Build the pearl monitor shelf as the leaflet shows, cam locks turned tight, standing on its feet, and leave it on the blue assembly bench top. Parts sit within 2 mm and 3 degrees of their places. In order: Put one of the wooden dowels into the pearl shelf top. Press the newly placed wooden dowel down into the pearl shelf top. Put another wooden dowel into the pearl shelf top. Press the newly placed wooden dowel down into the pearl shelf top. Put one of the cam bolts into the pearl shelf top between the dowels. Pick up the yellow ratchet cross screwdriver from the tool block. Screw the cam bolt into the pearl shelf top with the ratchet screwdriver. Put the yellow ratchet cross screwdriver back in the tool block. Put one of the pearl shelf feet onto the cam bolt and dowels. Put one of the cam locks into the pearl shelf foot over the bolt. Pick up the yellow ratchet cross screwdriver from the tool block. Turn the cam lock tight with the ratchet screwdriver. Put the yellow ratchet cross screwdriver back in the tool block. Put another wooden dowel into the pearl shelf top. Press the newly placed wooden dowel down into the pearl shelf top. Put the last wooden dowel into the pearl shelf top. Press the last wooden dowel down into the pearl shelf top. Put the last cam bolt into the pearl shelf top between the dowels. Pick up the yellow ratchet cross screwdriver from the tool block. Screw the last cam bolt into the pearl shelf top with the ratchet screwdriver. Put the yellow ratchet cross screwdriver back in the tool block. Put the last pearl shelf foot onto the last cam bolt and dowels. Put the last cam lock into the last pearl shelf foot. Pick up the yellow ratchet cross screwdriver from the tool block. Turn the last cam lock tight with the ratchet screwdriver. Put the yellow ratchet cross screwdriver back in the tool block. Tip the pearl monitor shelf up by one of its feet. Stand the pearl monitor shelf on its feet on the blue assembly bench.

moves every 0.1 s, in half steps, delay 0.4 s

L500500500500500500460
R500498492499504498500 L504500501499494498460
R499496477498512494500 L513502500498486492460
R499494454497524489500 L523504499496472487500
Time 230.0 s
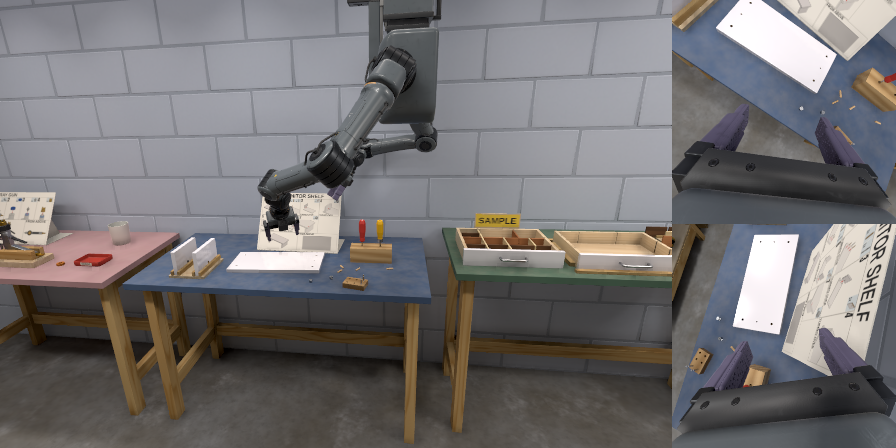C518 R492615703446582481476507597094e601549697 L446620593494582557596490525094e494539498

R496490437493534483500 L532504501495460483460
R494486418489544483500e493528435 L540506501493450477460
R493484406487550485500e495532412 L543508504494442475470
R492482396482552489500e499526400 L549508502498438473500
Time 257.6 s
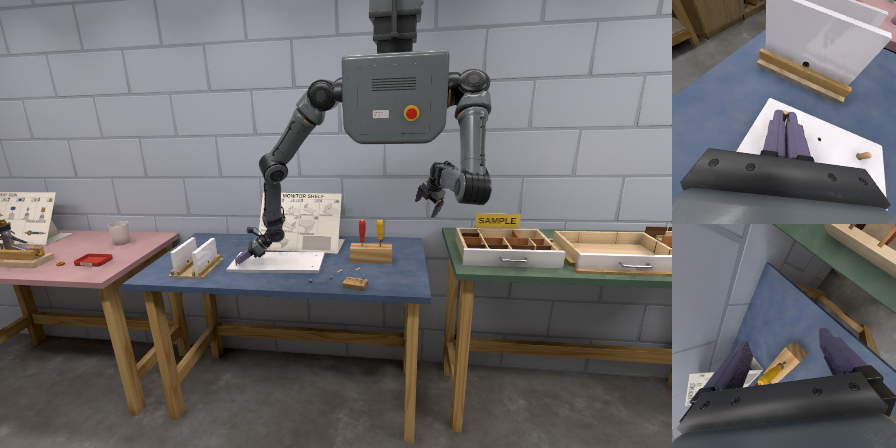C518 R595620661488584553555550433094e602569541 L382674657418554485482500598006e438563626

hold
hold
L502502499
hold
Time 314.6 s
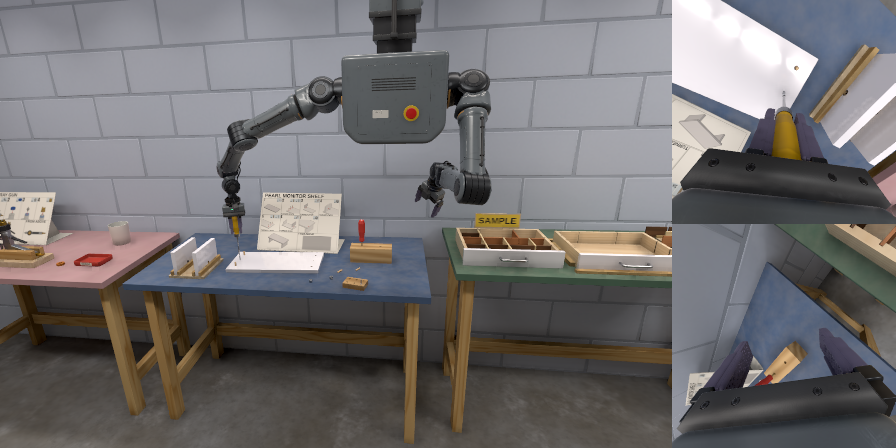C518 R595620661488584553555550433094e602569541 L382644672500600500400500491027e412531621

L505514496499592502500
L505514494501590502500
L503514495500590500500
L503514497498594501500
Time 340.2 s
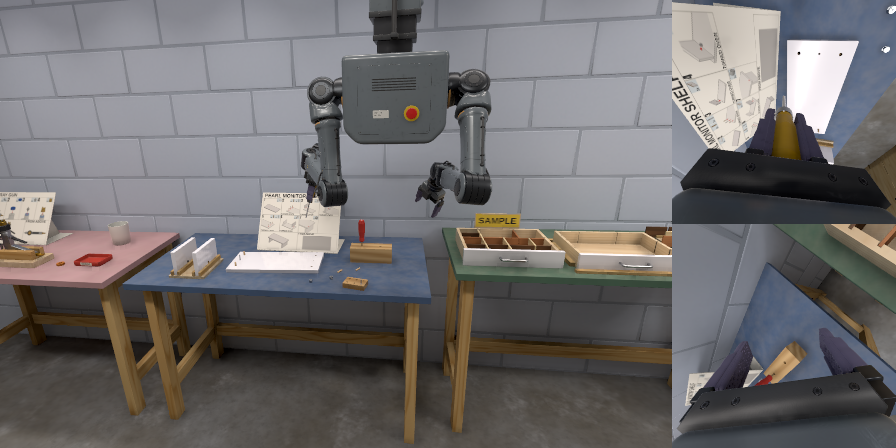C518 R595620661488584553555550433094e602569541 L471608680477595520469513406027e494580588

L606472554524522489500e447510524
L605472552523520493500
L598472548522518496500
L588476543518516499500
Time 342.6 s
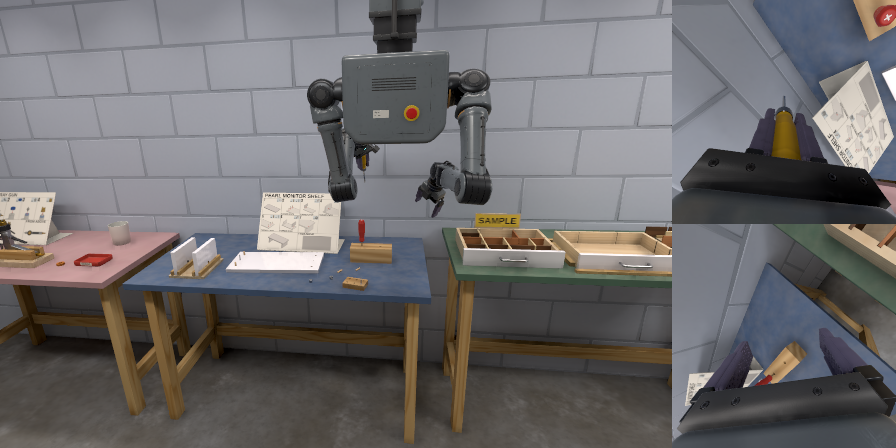C518 R595619661488584553555550433094e602569541 L531581704511587548414532461027e504582610

L523552472493560525500e504500486
L524554468494560523500e512498484
L520554469492562521500e512496486
L515554466491562519500
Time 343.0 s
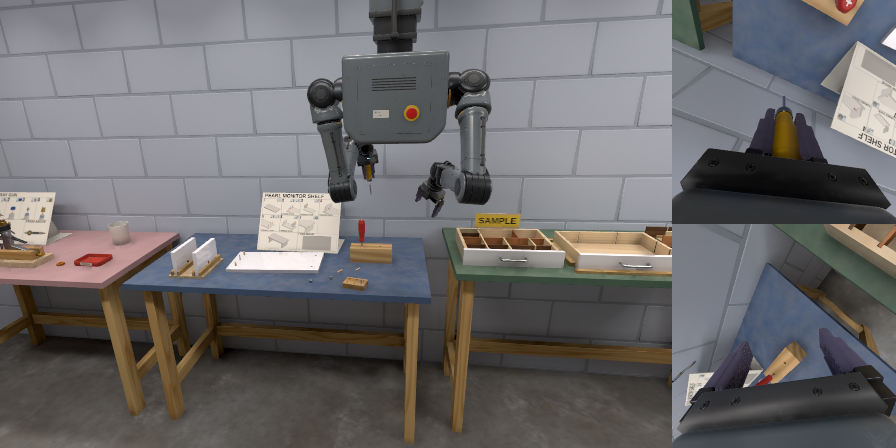C518 R595619661488584553555550433094e602569541 L537593699512592538401512503027e504582607

L516554464491562519500e493500485
L515556460491562519500
L511556459491562517500
L510554455490562516500
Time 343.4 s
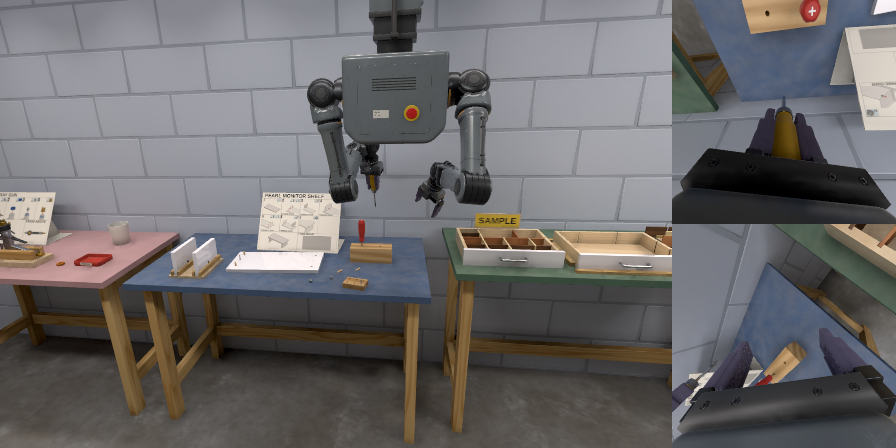C518 R595619661488584553555550433094e602569541 L542605692511596527413496549027e505581604

L507554454489562514500
L503554455489564512500
L503552453489562512500
L501546454490554509500e481502493
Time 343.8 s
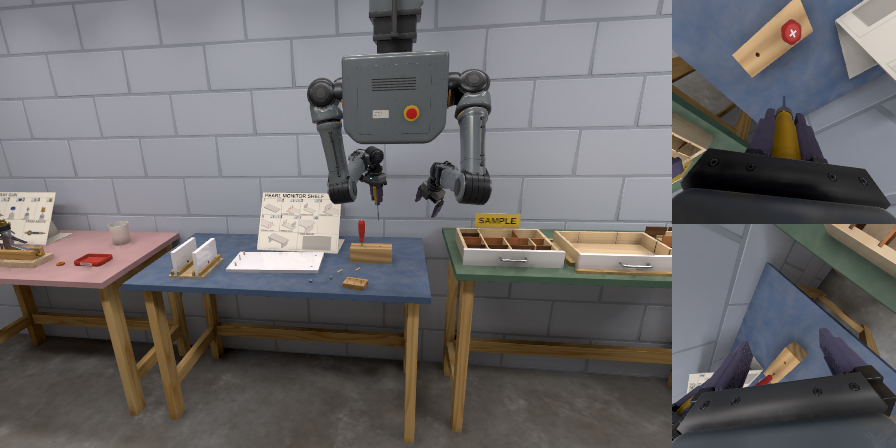C518 R595620661488584553555550433094e602569541 L545617683508598516446491584027e503581602

L497540461492546507500e481502493
L496530472493534504500
L501518481497522503500
L502508491499510502500
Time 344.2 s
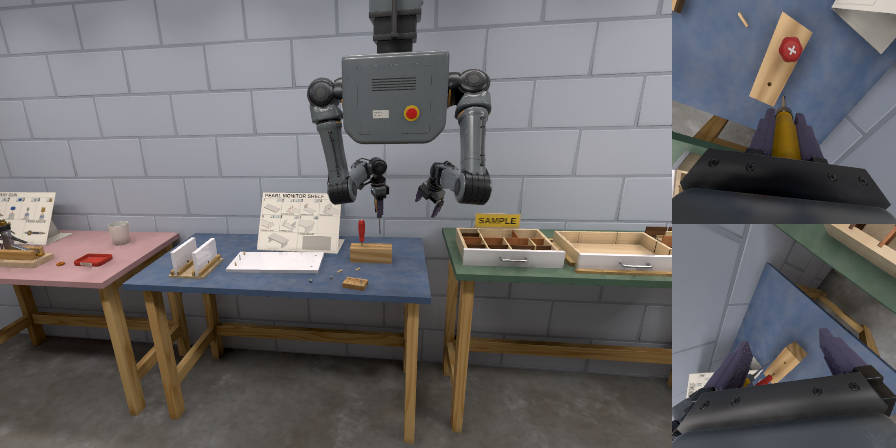C518 R595620661488584553555550433094e602569541 L546629673503600505492495600027e503581600

hold
L500498500
L502498499500500500500
hold
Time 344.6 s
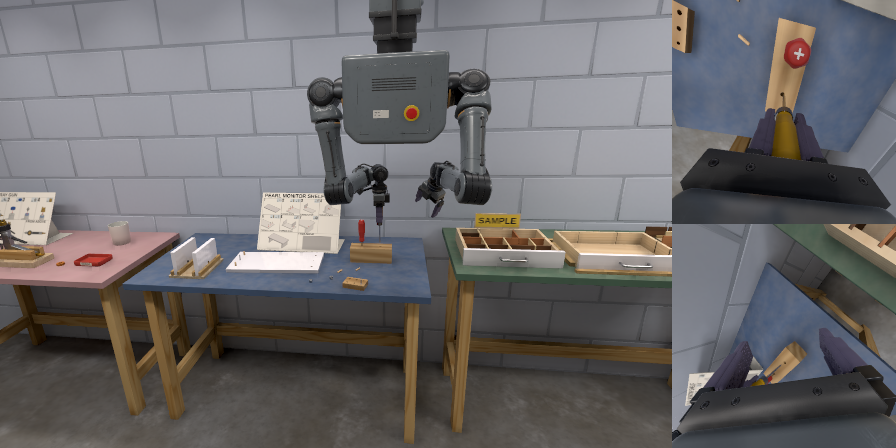C518 R595620661488584553555550433094e602569541 L545635667501600501515499599027e500582599

hold
L502510499
L504522501498502501500
L503524503
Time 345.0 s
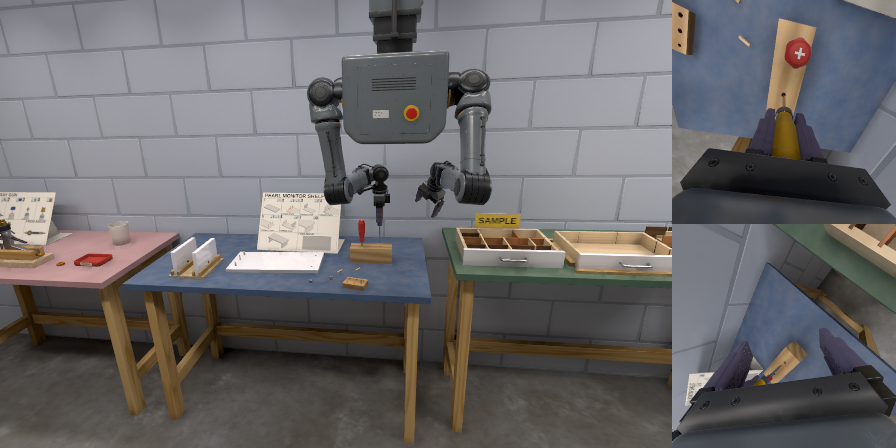C518 R595620661488584553555550433094e602569541 L545635667500600500515499599027e500582599

L502522501
L500520500
L499516498
L500508500
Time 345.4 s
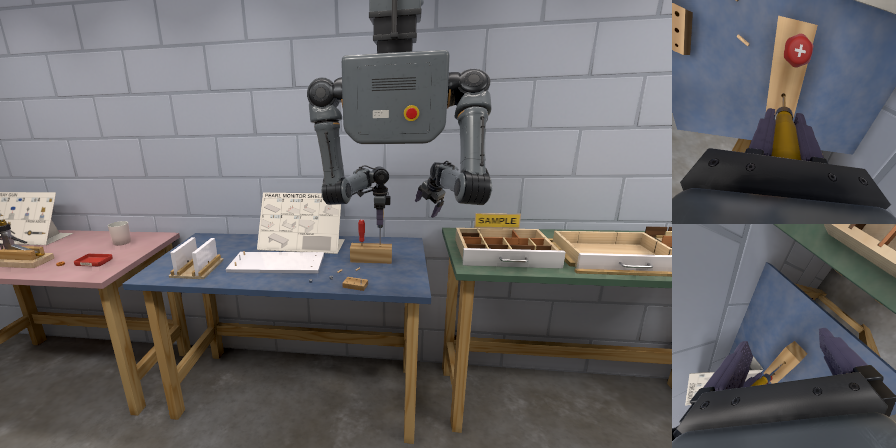C518 R595620661488584553555550433094e602569541 L546638667500600500516500599027e498582601

hold
hold
L500500500
L500502500
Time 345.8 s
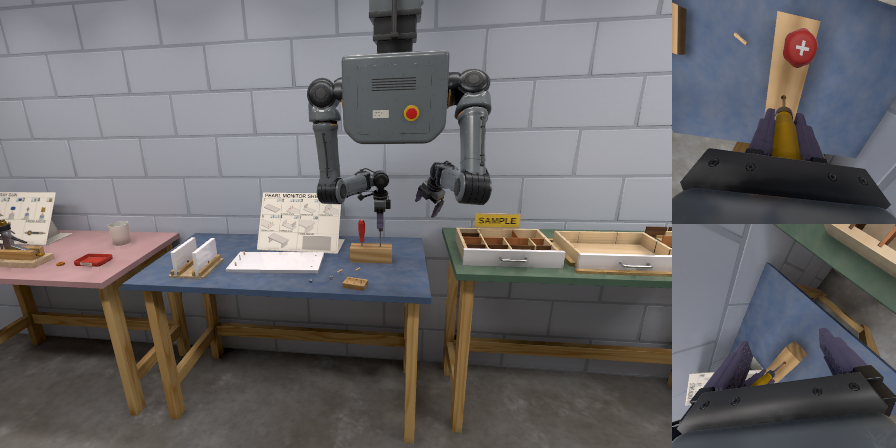C518 R595620661488584553555550433094e602569541 L546642667500600500516500599027e493583605

L500516500
L500530500
L501540502500498500500
L502544499
L500536500
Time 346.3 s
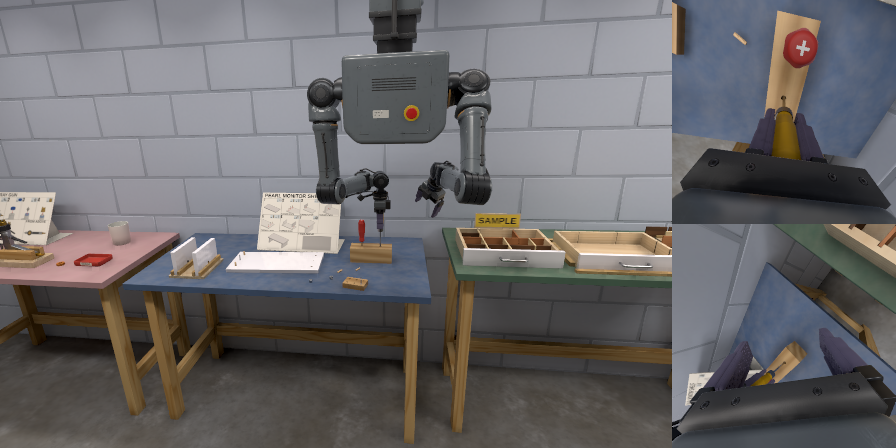C518 R595620661488584553555550433094e602569541 L546643667500600500516500599027e493583605

L499526498502500499500
L501512498
hold
L500500500
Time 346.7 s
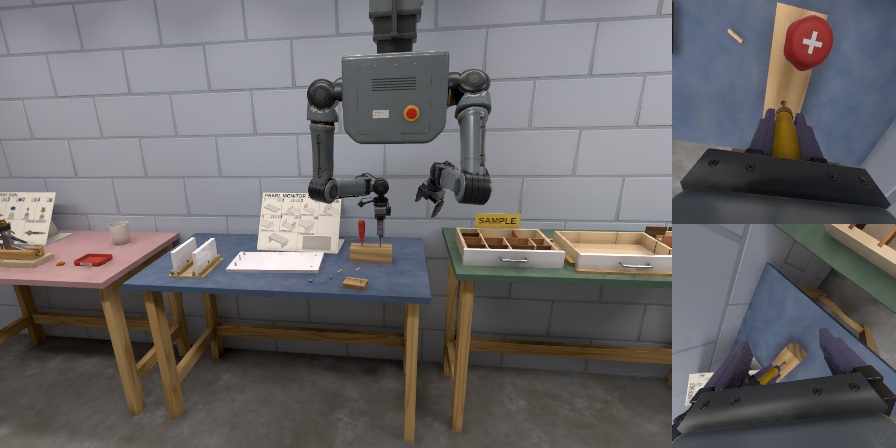C518 R595620661488584553555550433094e602569541 L546651667500600500515500599027e484583613

hold
R500496500 L500500500500500500523
R500480500
R500458500
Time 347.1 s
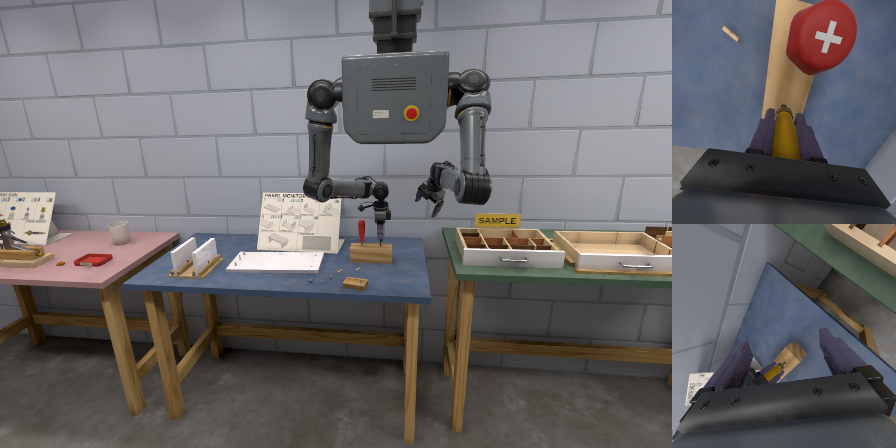C518 R595620661488584553555550433094e602569541 L546654667500600500515500599027e481582617

R500430500e505502503
R501414502e521508508
R507434504499500498500e540512515
R514462506499502496500 L500500500
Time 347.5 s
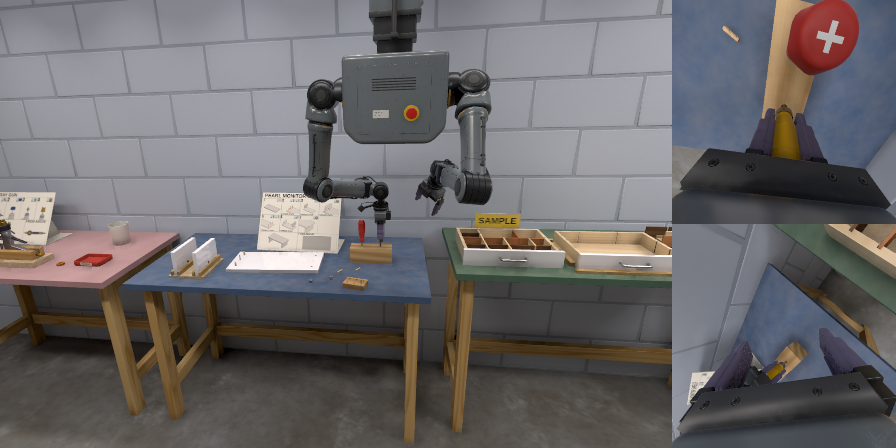C518 R595616661488584553555550433094e602569541 L546655667500600500515500599027e481582617

R517476507499502496500
R519478509499502496500
R515478508499502496500
R517476514501502496500e557510531
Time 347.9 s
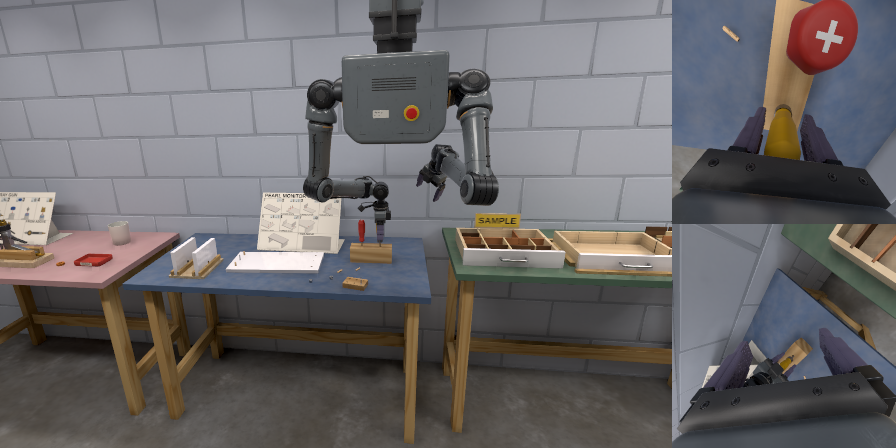C518 R596601661489584553555549433094e607570542 L546654667500600500515500599050e481582617

R519476513501502496500e591510552
R529478512498502494500e637502586
R551476518499506490500e649488606
R566470526498508488500e611480586
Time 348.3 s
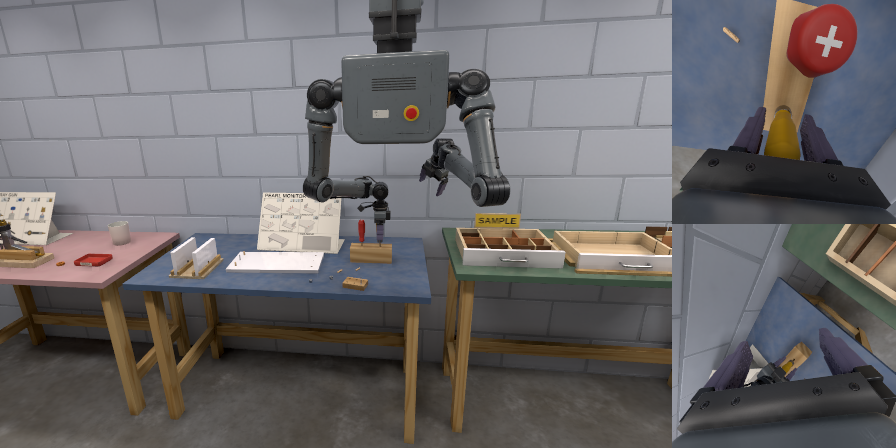C518 R600596663493585553555547432094e618573547 L546654667500600500515500599050e480582617

R576466531497510484500 L500490500
R591462538499512482500 L498472501
R605458544499514482500 L502450499
R607456543499516484500 L502426499
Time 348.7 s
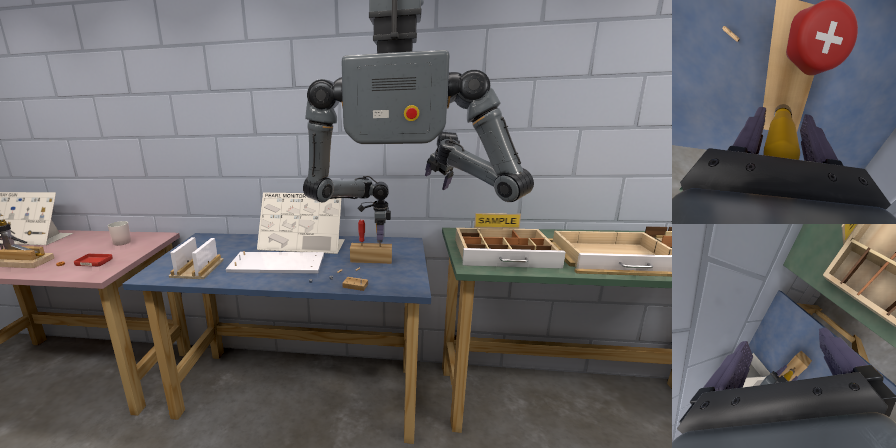C518 R609590667499585553556544430094e644573563 L546654667500600501515499599050e480582617

R585464533500514487500 L500430500498500501500
R544482516502508491500 L499464498e539496463
Le488500489
Le472500496
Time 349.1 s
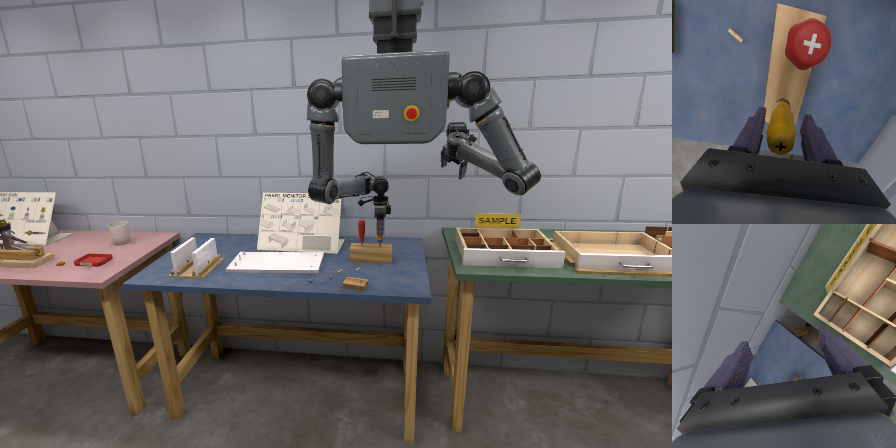C518 R629582675515585551554536424094e655570575 L546646667500600501515499599050e486583611

R500500500 Le474500495
Le476500497
Le476500497
Le477500499
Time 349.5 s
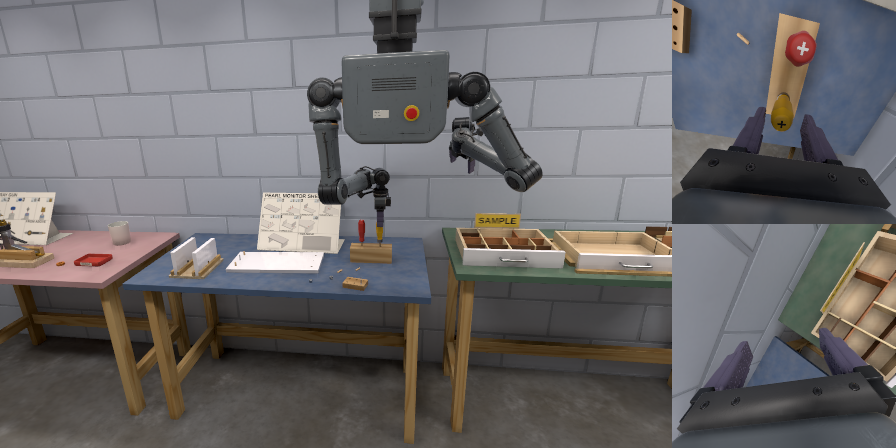C518 R638578678522583551552534422094e658568579 L546639667500600500515500599050e495582601

R507498502e504498507 L496494501502500499496
R547482517500506494500e511494517 L485464507504496499500e492498486
R591464531502514487500e519490528 L469434514504488501500e499496475
R608456534502518487500 L439434527510476499500
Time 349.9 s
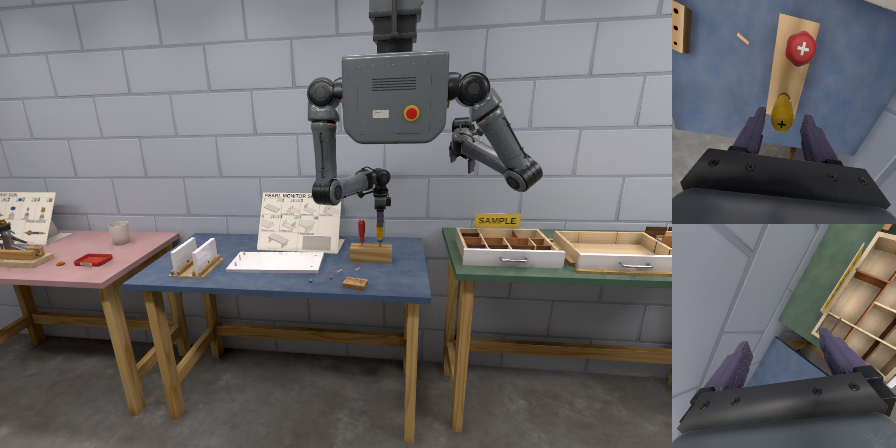C518 R638578678522583551552534422094e658568579 L546639667500600499515501599050e489582600

R610456532502520487500 L410448535515466500500
R607458531504522486500 L393456540516462499500
R612456527506522486500 L396458542516462499500
R615456522507522488500e520482525 L397458539516460497500
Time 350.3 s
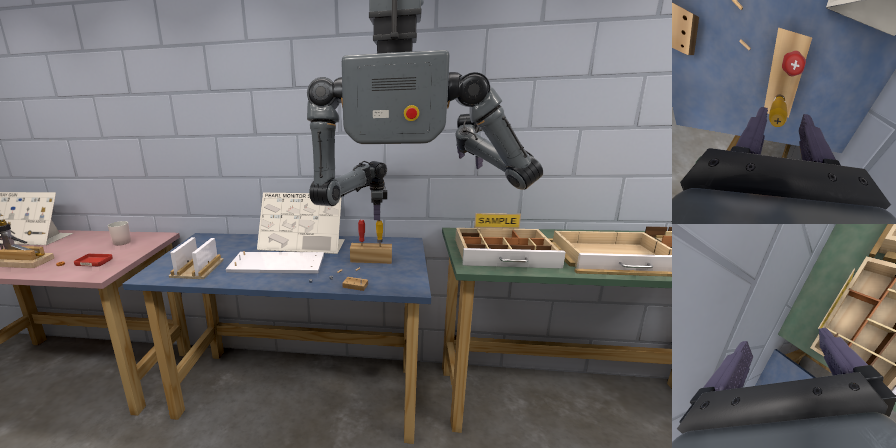C518 R651573683531581550548532418094e660567583 L541629669501600503509497600046e487582597

R612456519507522489500e521480527 L395456540516460497500
R613456516509524489500 L397456539516462497500
R614454512509524489500 L397456541516462497500
R612454506510524491500 L396456542516462497500
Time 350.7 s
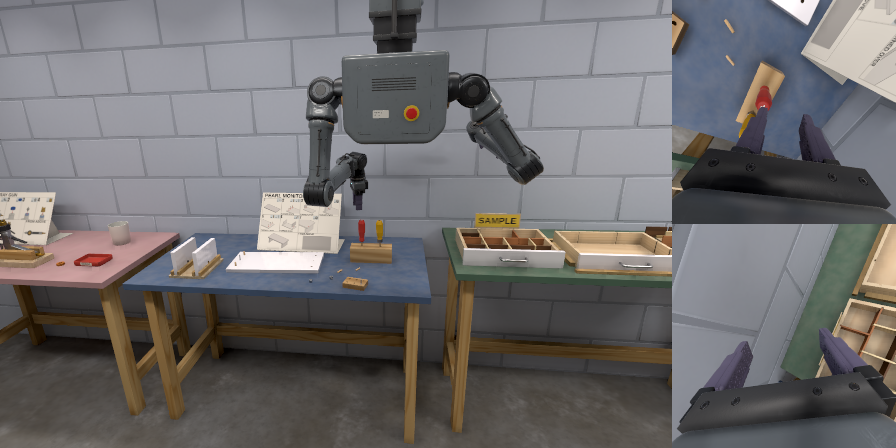C518 R676563689546576546538530412094e664564589 L518619678499599515480485597046e482580590

R613454502512526492500 L396456542515462495500e530506516
R613454493512526492500 L395456540515462495500e532508530
R611452488513526494500 L395456540515462495500
R609450482515528495500 L395456540515460495500
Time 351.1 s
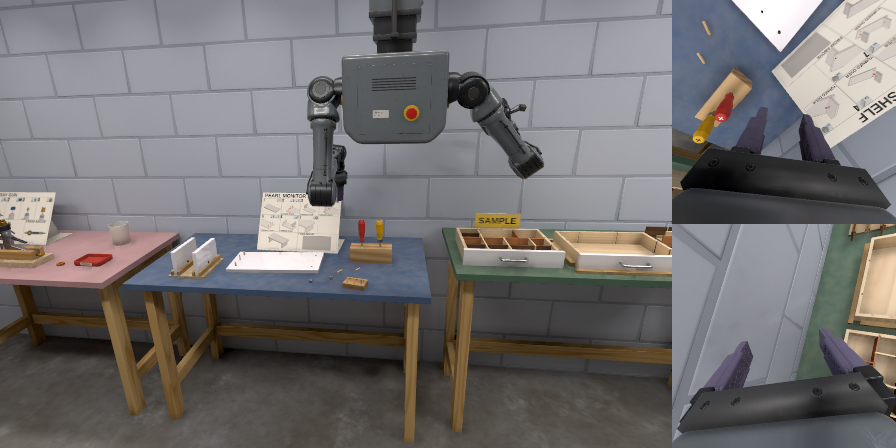C518 R701553691559569541524534409094e667561595 L495610687496597526452476584046e485579586

R607452474517528495500 L396456542513462496500
R605452467517528495500 L393456540513462496500
R601452461518528497500e516474525 L393454540515462495500
R593452455518528499500e516474525 L393454540515464495500
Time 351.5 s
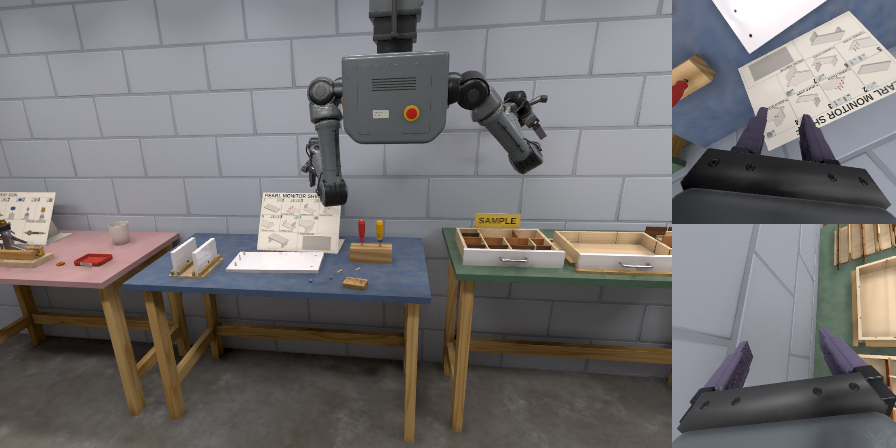C518 R726543690569563535507542409094e669558602 L472600695492593535429470564046e495581592

R580458455516524499500 L393454540515464495500
R558470464513518500500 L393456540513462494500
R537480476508512500500 L393456540513462494500
R517490489506506498500 L393454540515464495500
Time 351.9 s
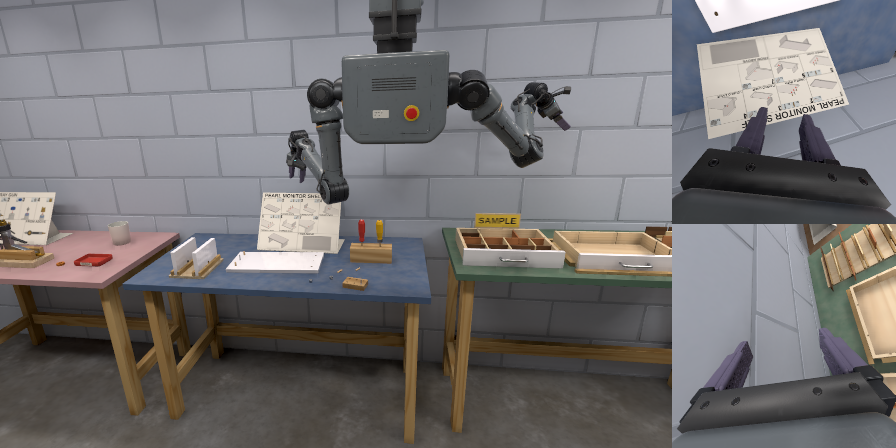C518 R749532682577557527490553416094e672553607 L449590704485590542413468537046e496583608

R505496496502502499500 L394454538516464497500
L393454538516464497500
L393454538518466497500
L394454538518466497500
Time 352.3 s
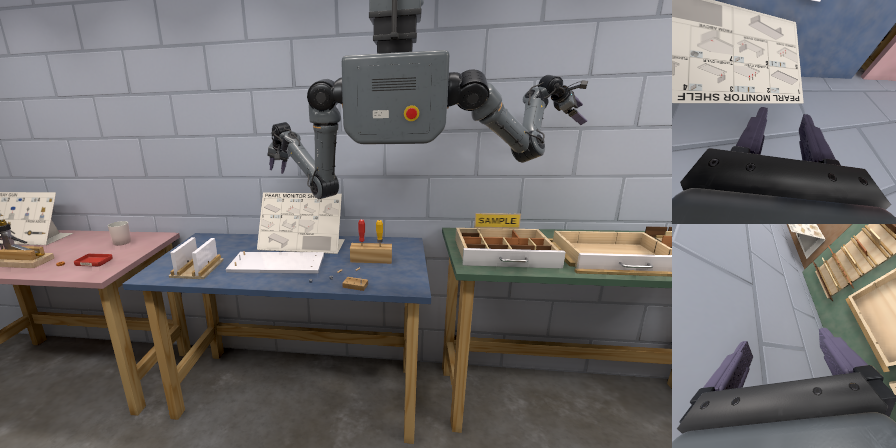C518 R760526675580555522480560423094e674549610 L425580713477586546405470508046e486581625

L396454535518464497500
L402458534516468497500
L411462531514472498500
L434472524512478498500
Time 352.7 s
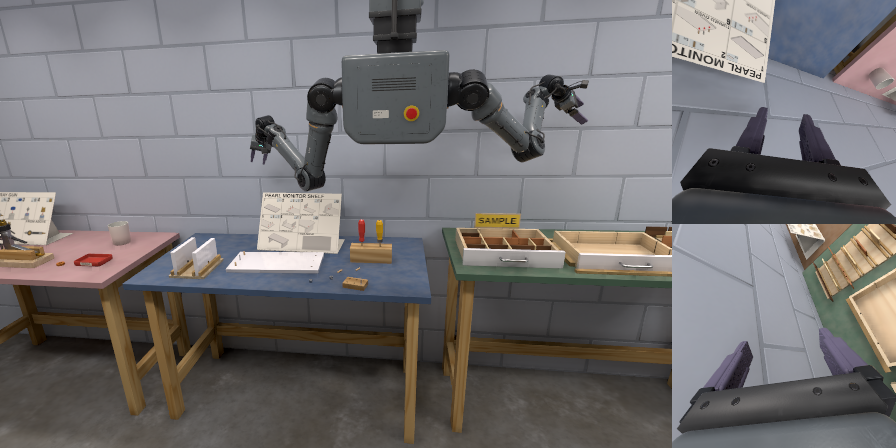C518 R760526675580555522480561423094e675549610 L401570721467581549406474479046e473576638

L457482517508486500500
L480492510504494501500
hold
hold
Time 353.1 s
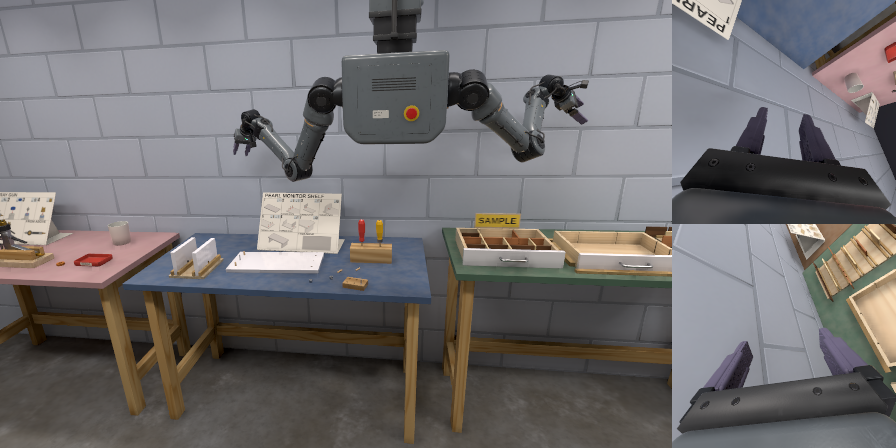C518 R760526675580555522480561423094e675549610 L380561728457576549413480455046e459568647

hold
hold
B499500500
B493500501
B485500503
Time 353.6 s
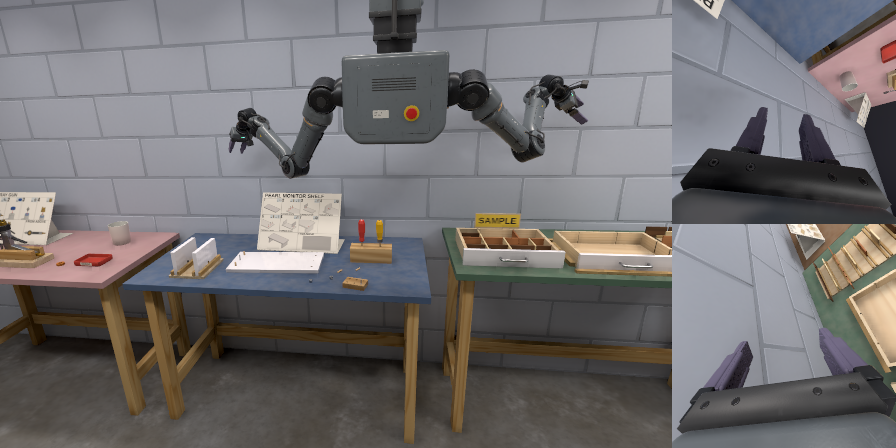C518 R760526675580555522480561423094e675549610 L377559730455575549415482451046e456565649

B482500503
R499502498 B489500502
hold
R501498504
hold
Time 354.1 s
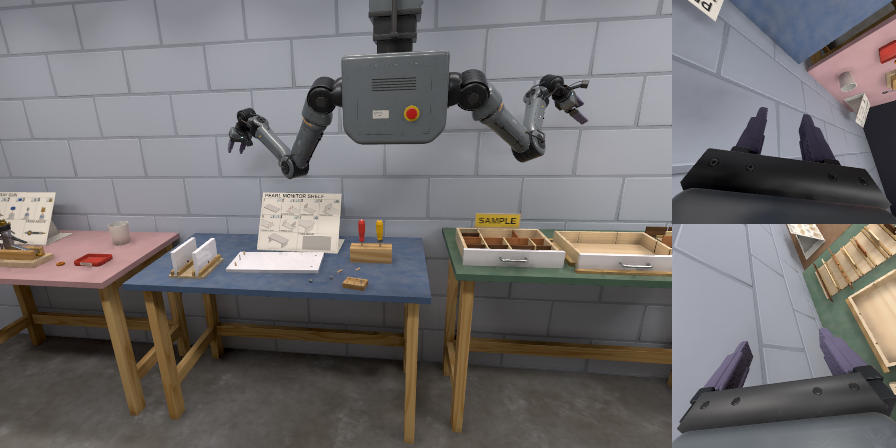C518 R760526673580555523480561423094e674549608 L376559726455575549415482450046e456565646

hold
hold
hold
R500506500 L500506500
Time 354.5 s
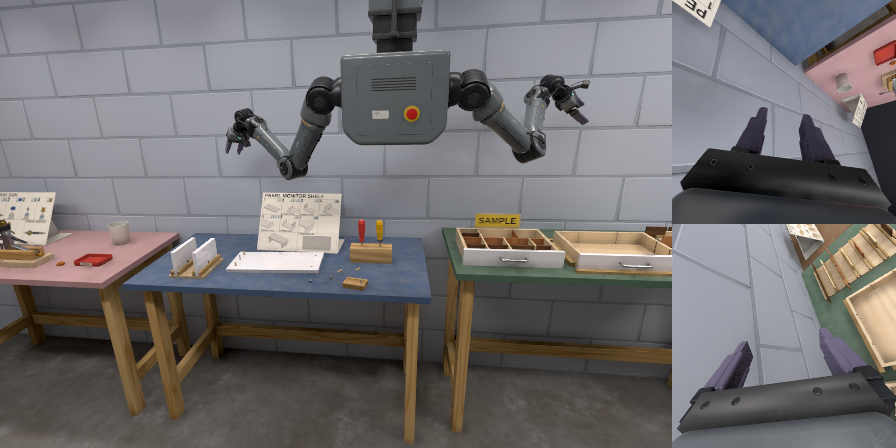C518 R759526670580555523480561423094e673549605 L375559723455575549415482450046e455565643

R500516500e500516500 L500516500e500516500
R500528500e502528499 L500528500e498530501
R500536500e502538499 L500536500e498538501
R500544500e498542501 L500544500e502542499
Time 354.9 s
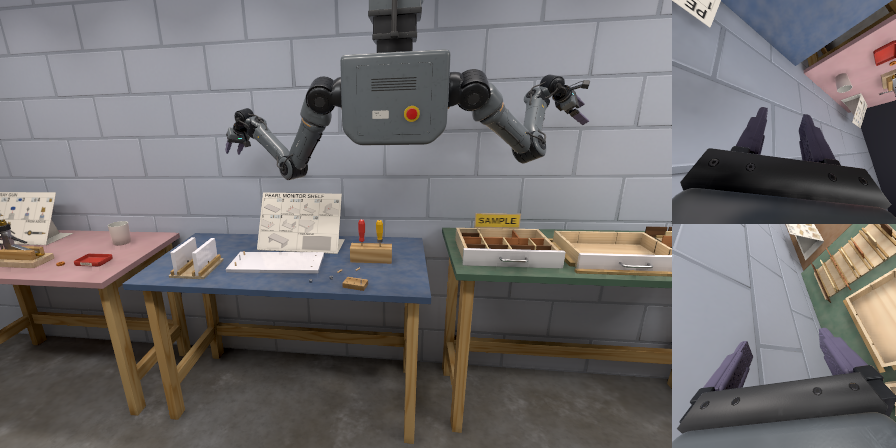C518 R759526670580555523480561423094e673549605 L375559723455575549415481450046e455565643

R500552500e494548500 L500552500e506544498
R500546500e496544499 L500546500e504542499
R500540500e500540500 L500540500e500540500
R500538500e500540500 L500538500e500540500
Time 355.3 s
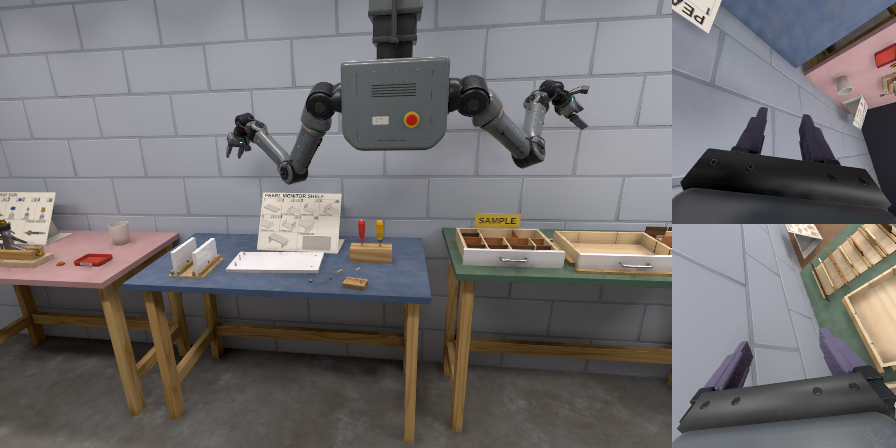C518 R759532670580555523480561423094e673555605 L375565723455575549415481450046e455571643

R500540500e500540500 L500540500e500540500
R500538500e500538500 L500538500e500540500
R500540500e500540500 L502540499e500540500
R500540500e500540500 L500540500e500540500
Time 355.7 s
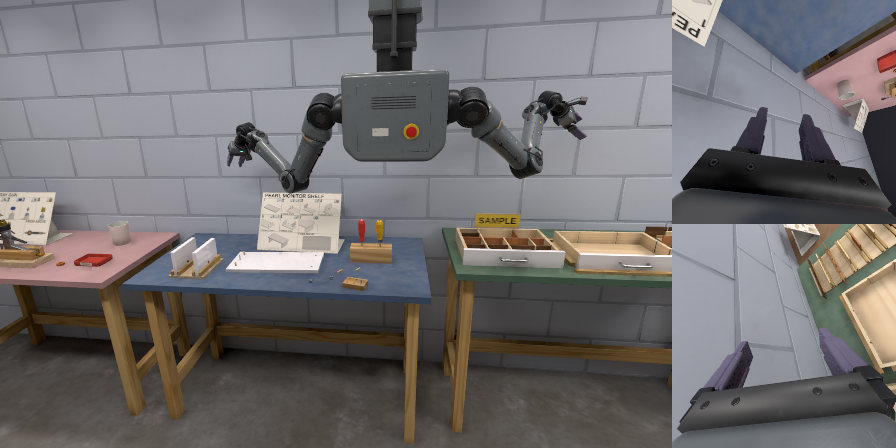C518 R759542670580555523480561423094e672565605 L374576723455575549415481450046e456580643

R500540500e500540500 L500540500e500540500
R500540500e500540500 L500538500e500540500
R500538500e502538499 L500538500e500540500
R500538500e502538499 L500538500e500540500
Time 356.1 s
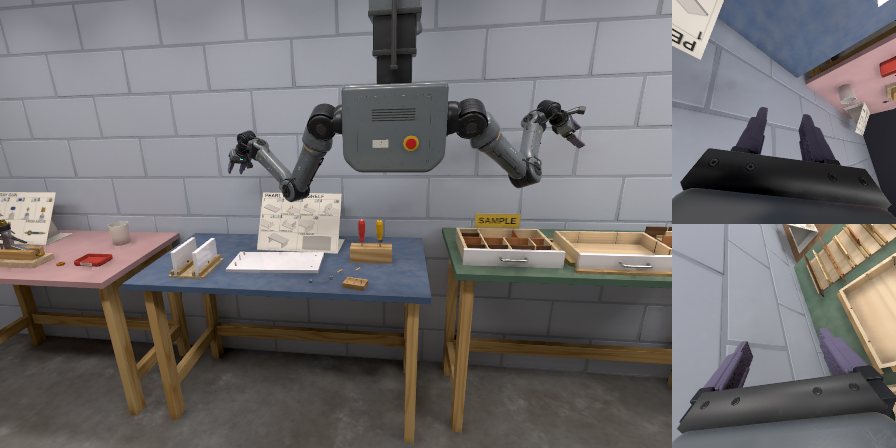C518 R759551670580555523480561423094e672574605 L374585723455575549415481450046e456589643

R500538500e500540500 L500538500e500540500
R500540500e500540500 L500540500e500540500
R500538500e502538499 L500538500e498538501
R500530500e504534501 L500530500e496536501
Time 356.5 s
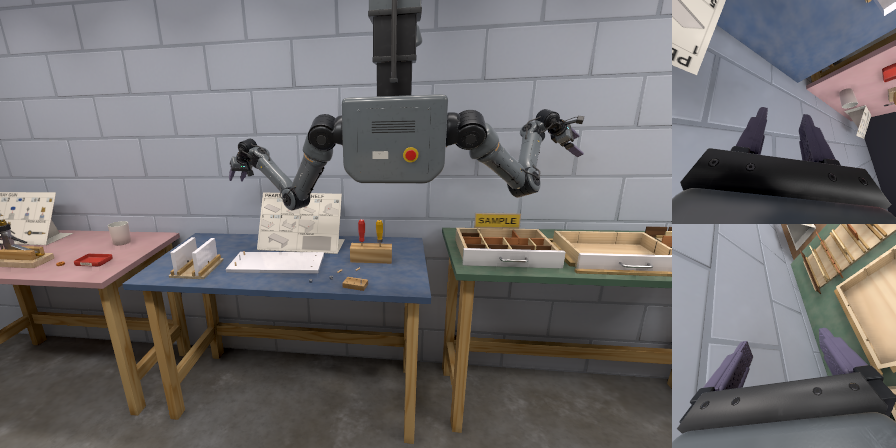C518 R759560670580555523480561423094e672582605 L375593723455575549415481450046e456598643

R500518500e504522501 L500518500e494526502
hold
hold
hold
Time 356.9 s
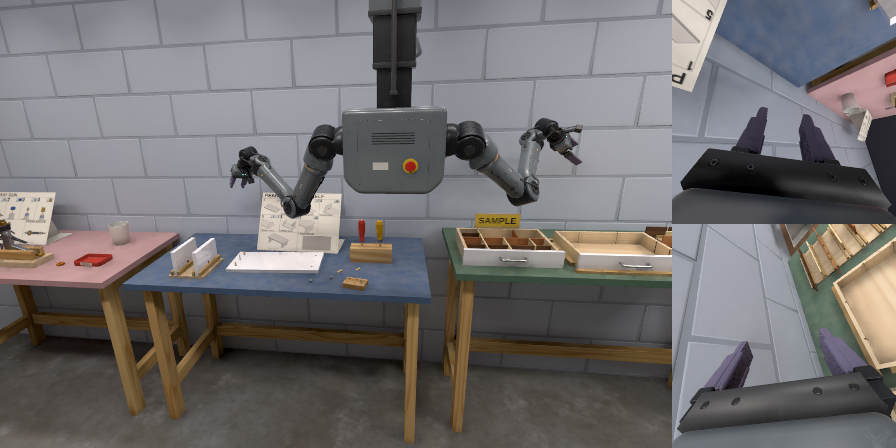C518 R759569670580555523480561423094e673591605 L374602723455575549415481450046e456607643

hold
hold
L493512485494502502500
L484524467489506503500
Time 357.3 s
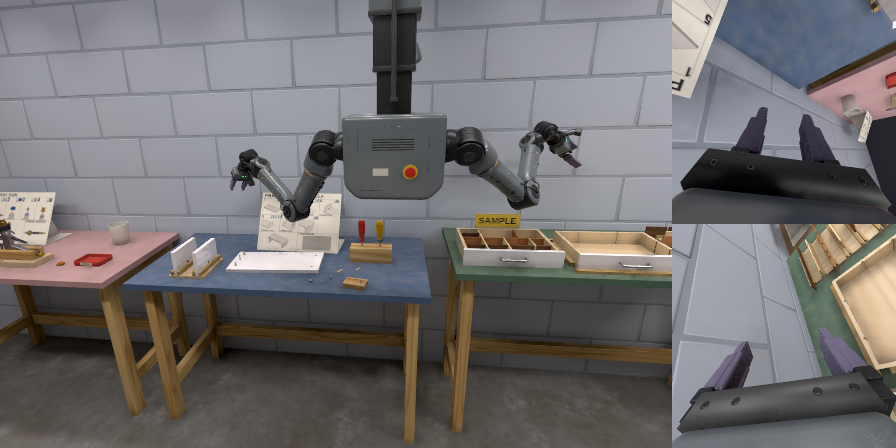C518 R759571670580555523480561423094e673594605 L375604723455575549415481450046e455610643

L473536443482510503500
L466550427476512503500
L460558416471516502500
L458562410470518498500
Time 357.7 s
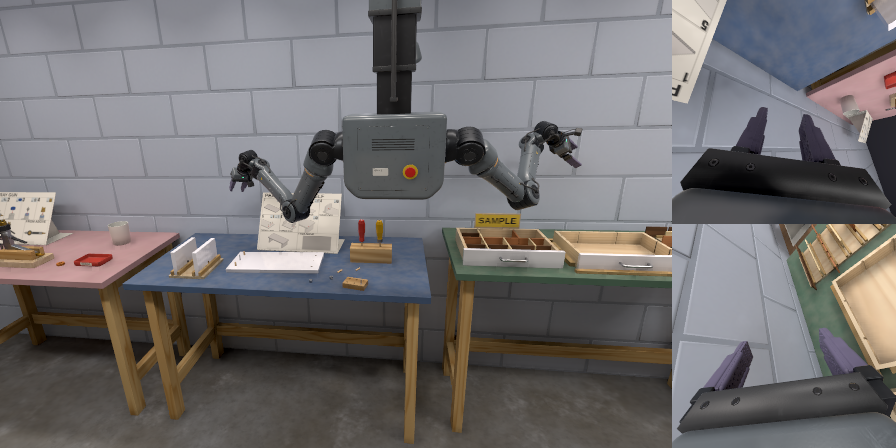C518 R759571670580555523480561423094e673594605 L373606720455576547415479452046e455611642

L458562408469520495500
L460562408470520490500
L460560408471520486500
L462562407470522484500
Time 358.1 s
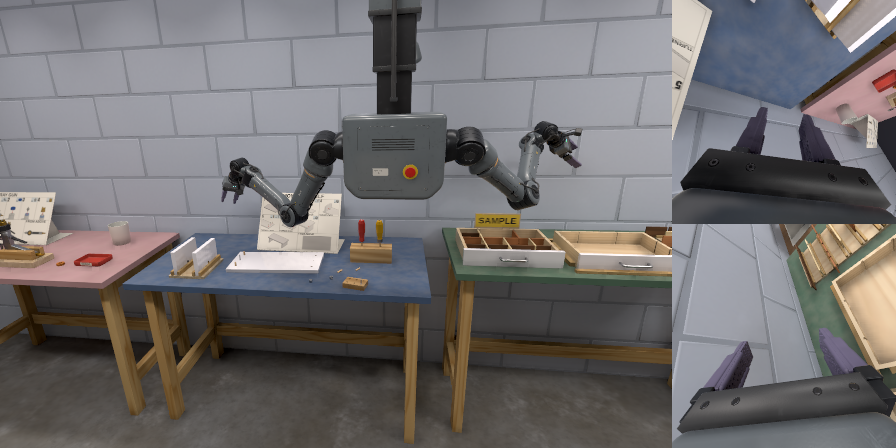C518 R759571670580555523480561423094e673594605 L365617704458583537411470466046e453613636

L462560407471522479500
L464560406472522475500
L466554414474522475500
L471548425478520475500
